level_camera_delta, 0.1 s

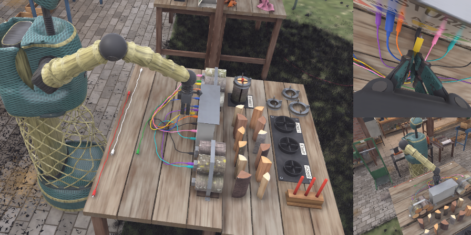R 106 1270 1434, -1 100 0, -9 0 -100, 5. Base. Camera 1405, 3 68 74, 100 -5 0

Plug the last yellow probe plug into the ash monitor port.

R511500500500499500495
